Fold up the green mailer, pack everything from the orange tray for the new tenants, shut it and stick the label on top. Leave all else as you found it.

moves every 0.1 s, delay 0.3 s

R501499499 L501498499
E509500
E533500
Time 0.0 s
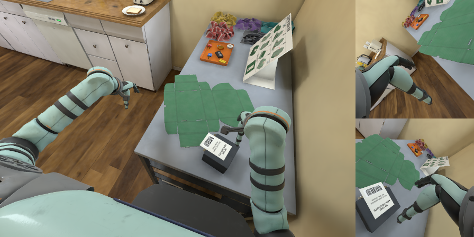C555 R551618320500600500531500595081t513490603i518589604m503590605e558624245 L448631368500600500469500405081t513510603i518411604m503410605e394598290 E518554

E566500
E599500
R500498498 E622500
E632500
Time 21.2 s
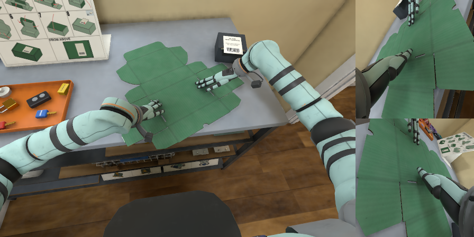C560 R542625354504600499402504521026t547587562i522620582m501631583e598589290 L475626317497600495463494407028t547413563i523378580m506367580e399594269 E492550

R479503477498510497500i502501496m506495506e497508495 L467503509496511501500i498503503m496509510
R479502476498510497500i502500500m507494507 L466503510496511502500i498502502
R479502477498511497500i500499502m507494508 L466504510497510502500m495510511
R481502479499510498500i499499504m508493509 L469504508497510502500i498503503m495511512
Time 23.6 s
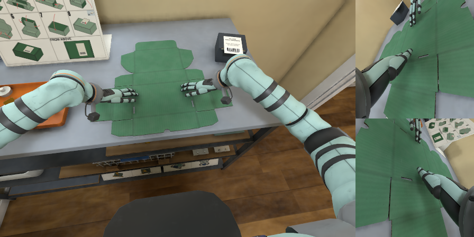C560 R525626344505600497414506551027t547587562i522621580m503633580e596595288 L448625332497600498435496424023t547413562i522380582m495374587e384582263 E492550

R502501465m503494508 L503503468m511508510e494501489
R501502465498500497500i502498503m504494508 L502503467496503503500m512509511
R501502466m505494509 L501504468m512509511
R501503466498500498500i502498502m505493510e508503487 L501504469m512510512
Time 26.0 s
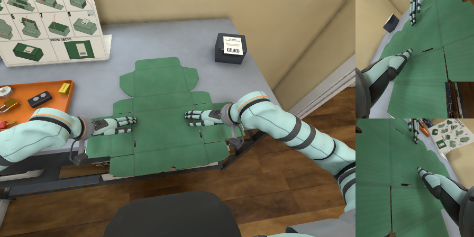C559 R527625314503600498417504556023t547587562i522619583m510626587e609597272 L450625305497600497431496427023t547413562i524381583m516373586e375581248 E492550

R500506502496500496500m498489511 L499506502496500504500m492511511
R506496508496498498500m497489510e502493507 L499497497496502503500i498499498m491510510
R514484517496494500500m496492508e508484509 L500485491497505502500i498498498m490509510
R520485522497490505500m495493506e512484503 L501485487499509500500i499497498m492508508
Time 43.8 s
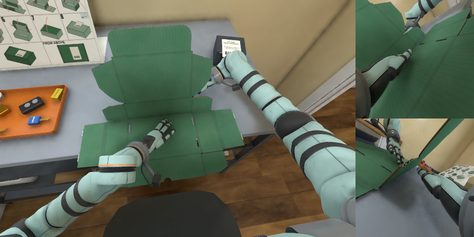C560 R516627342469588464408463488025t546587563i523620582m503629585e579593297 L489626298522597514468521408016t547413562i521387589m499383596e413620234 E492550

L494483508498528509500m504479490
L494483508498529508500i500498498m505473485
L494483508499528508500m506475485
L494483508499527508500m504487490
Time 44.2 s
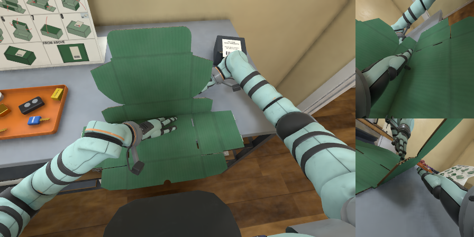C560 R516627342469588465408463489025t546587563i523621581m503629585e580594296 L486618300512599504434511426008t547413563i522381583m497404607e407611251 E492550

L496488505499519505500m502493493
Lm500496495
Lm500496495
hold
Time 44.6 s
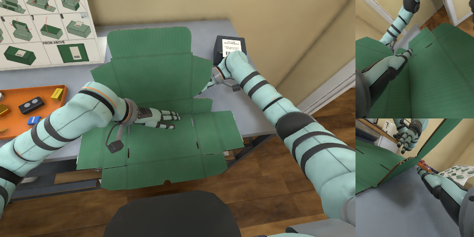C560 R516627342469588465408463489025t546587563i523621581m503629585e580594296 L484611304500600501409501458023t547413563i522380582m504376591e401596267 E492550

hold
Lt506504502i500503503m500500501
Lt518523514i498511511m500508508
Lt515548529i497522518m500522515
Lt492570539i496524518m500530517
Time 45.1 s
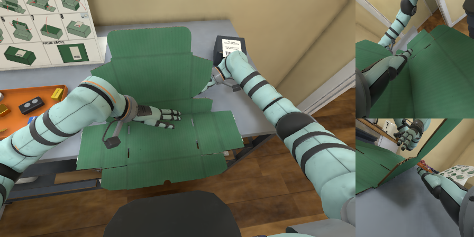C560 R516627342469588465408463489025t546587563i523621581m503629585e580594296 L483610304500600500408500461025t547413562i522380582m504372586e400594268 E492550

Lt453579530i497517511m500528512
Lt452558516i498513507
Lt464532502m500511502
Lt486514497i500505502
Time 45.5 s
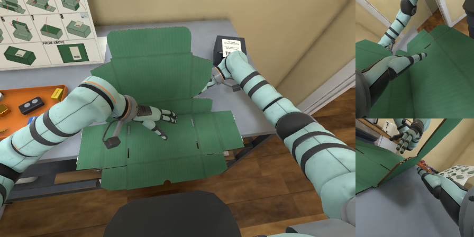C560 R516627342469588465408463489025t546587563i523621581m503629585e580594296 L483610304500600500408500461045t563451588i519398598m504390600e400594268 E492550

R501498499 Lt494500500i500506502m500505500
R514498502 L500502501t497496501i500509502m500506500
R532498505 L501507502i500508501e505508496
R541498506501500499500 L501509502t499496500m500505500
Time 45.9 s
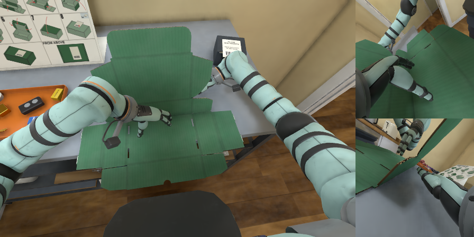C560 R516627342469588465408463489025t546587563i523621581m503629585e580594296 L483610304500600500408500461081t516508604i518410604m504409605e400594268 E492550

R541498505501500498500 L501509502500499500500m500505500
R532495501504500493500 L501509502t500499500i500501500m500501500
R521492496507501487500 L501509502t500489501i500508501m500504500
R512490492509502485500 L500512501t500499500i500501500m500501500
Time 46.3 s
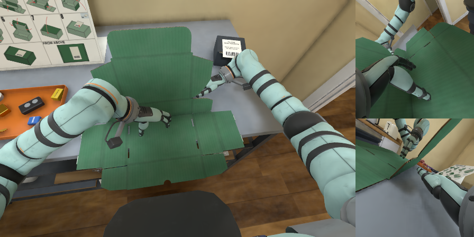C560 R528627344469589466408463489025t546587563i523621581m503629585e585592296 L484613305500600500408500461074t513504605i518419606m504415605e402597267 E492550

R507490490510503485500 L500516500t500492501i500505501m500504500
R504490490509503485500 L500511499t500505499i500495499m499500500
R504491491508502485500 L499508499
R504492492509502485500 Lt501504499
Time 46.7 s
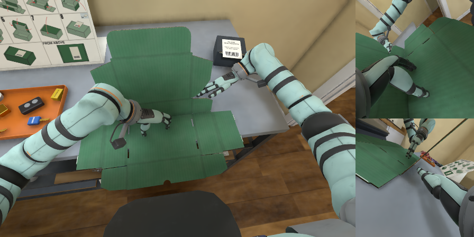C560 R539625343483595475403480488025t546587563i523621581m503629585e595588292 L484619306500600500408500460063t513497606i517424606m504419605e403599265 E492550

R504492492509502485500t499501500 Lt501504499m501499501
R504491492509502485500 L497507499t501504499
R504491492508502486500t500500499 Lt501504499
R507491487505501491500t502500500 Lt501505499
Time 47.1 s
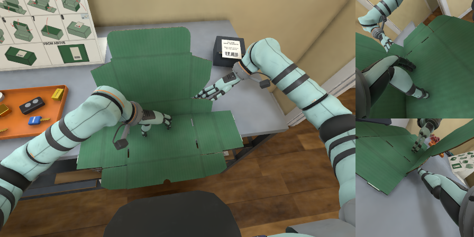C560 R542622341506599490401505491025t546587563i523621581m503629585e602585290 L484620307500600500408500460068t512500605i517420605m503420604e403600265 E492550

R511491481502500496500t503499500 Lm500498501
R510491477t502499500e516496486
R506491475t503499500e514497486 Lt501506500m500498502
R498491475t501500500
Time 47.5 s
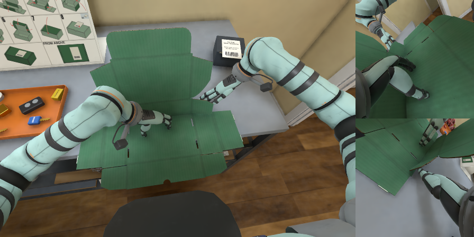C560 R545618337525597501403525495024t544588562i523621581m503629585e607580289 L484620307500600500408501460068t512500604i517419605m504420604e403600265 E492550

R492492475 Lm500497502
R486493477t499500500i501500500 Lt501504499
R481494482
R476495487 Lt501502499
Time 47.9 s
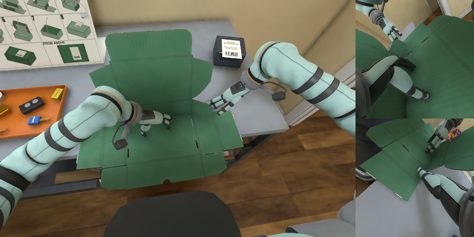C560 R548615326526597502404526496025t547587562i522620581m503629585e613577283 L484620307501600500408501460071t513503604i517419605m503420605e402600265 E492550

R474497491 Lt501501500
R473499497m501501500 Lt501500500
R473501503 Lt501499501
R475503510e477511515 Lt501498500
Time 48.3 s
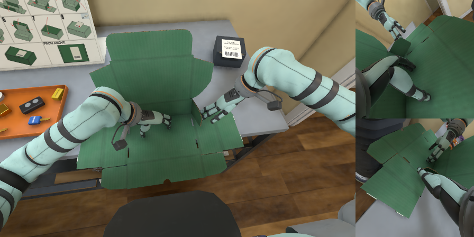C560 R540613318526596502404526496025t546587562i522620582m503628586e612577285 L484620307502600501408502460074t513505604i517419605m504419605e403601264 E492550

R478504514m500499500e477511514 Lm500498502
R486502511m500498502e485506509 Lt500498500
R495500504m500499500 Lt500497501
Rm499503497 Lt500497501
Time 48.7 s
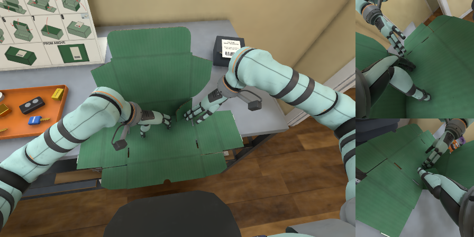C560 R529614319526596501404526495025t546587562i523620582m504628587e604580292 L484620307501600501408502460073t513505604i517419605m504419605e403601264 E492550

Rm499503496 Lt500496501
Rm499503496
hold
Rm498501498 Lt500495500
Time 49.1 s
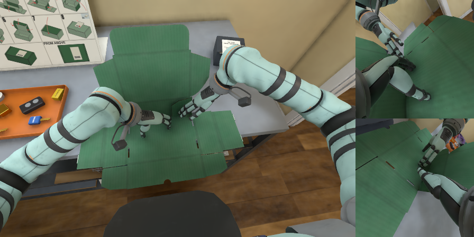C560 R525615322526597501404526495024t546587562i523620582m505627587e600581294 L484620307502600501408502460073t513504604i517419605m504419605e403601264 E492550

hold
Lm499499501
Rm498502498 Lt500494501m499500501
R500499501
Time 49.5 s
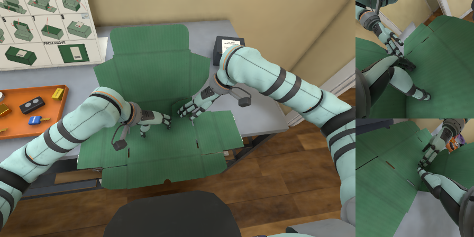C560 R526615322526597502404526495026t546587562i523620582m505630584e600581294 L484620307502600501408502460073t513504604i517419605m504419605e403601264 E492550

R501500502 Lt500494501
Rm499500501 L500507500
R500499501
Rm500498503 Lt500493502m500501502
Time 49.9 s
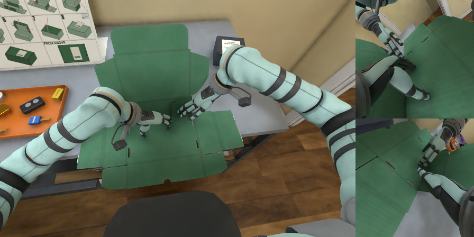C560 R526615322526597502404526495026t546587562i523620582m503631582e600581294 L484620307502600501408502460072t513503604i517419605m503418605e403601264 E492550

R500499500m500497504
R504498497
R513496490m499497503 Lt499492501
R521495486m499496504 Lt500495501i500502501m500501501
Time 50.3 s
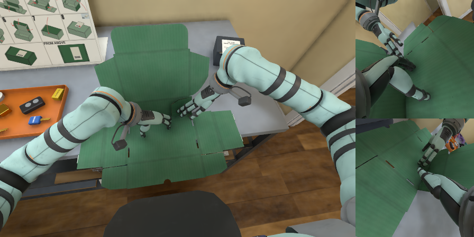C560 R526615323526597502404526495026t546587562i523620582m503631583e600581294 L484620307501600501408502460072t513504604i517419605m503418605e403601264 E492550

R526495490 Lt500491501i500506501m500503500
R529496495m500501499 Lt500486501i500510501m500505500
R533498497m501502497 Lt500482501i500511500m500506500
R534500496499500501500e523495474 Lt500483501i500509500
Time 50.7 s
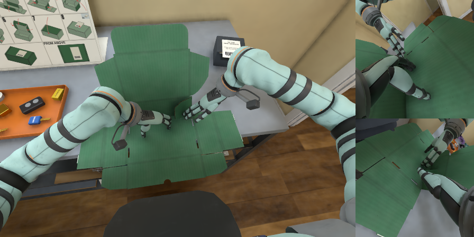C560 R531613319526597502404526495024t546587562i523620582m503627588e606580291 L484620307501600501408502460072t513503605i517419605m503419605e403601264 E492550

R533502489499500505500m501501498 Lt500486501i500506501
R530505481500501510500m500501499 Lt500490501i500503501m500503501
R522507475500502514500 Lt500493501i500501501m500502501
R516508473499502516500e516511448 Lt500495500i500499500
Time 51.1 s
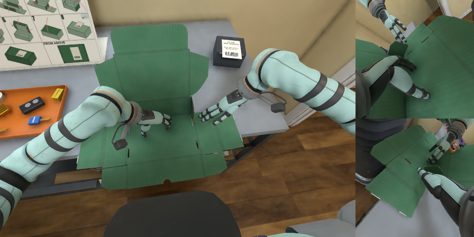C560 R545613317524597502403524495025t546587562i523620582m504628586e616576280 L484620307501600500408501460067t513502605i517424606m503420605e403600265 E492550

R514509473499501517500e510516446 Lt500497500m500500501
R513510472499501517500e505517445
R513511472499502517500e499517446 Lt500498500i500498499
R512512473499502517500e494519447 Lt500499500m500499500
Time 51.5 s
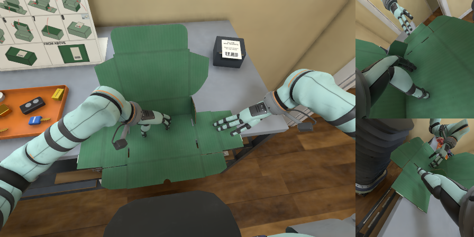C560 R555616307504600501400504497025t546587562i523620582m504629585e626578258 L484620308501600500408501460066t512500605i517424606m503421605e403601265 E492550

R509515473499502517500 Li500497500
R505520473500502517500
R502522473500501517500
R501525474500501517500
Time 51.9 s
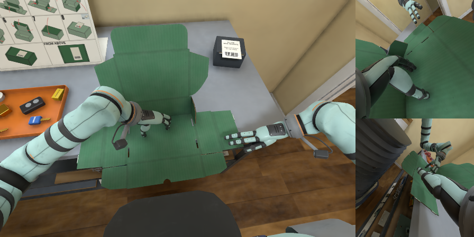C560 R560621295477597501403477500025t546587562i523620582m504629585e626586234 L484620308501600500408501460067t512501604i517423605m503421605e403601265 E492550

R499529477500501517500
R496534482500501517500
R492542490500500515500 Lt501500500
R490539496500500511500
